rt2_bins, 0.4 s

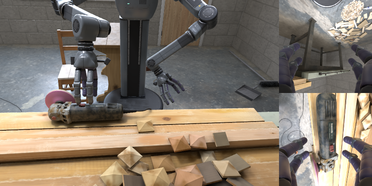R 865 -243 959, 39 -2 -92, 92 0 39, 99, tips 22 -59 176, 22 59 176, -22 59 176, -22 -59 176. L 483 246 678, 47 58 -67, -77 63 0, 140, tips 23 80 176, 22 -80 176, -22 -79 176, -22 80 176. Camera 1504 -103 1420, -82 9 -57, 8 100 4

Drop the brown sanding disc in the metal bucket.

0 86 128 159 128 79 129 88 128 128 128 128 128 128 128 128 128 128 128 128 128 128 128 128 128 128 20 128 128 128 128 128 128 128 128 128 128 128 128
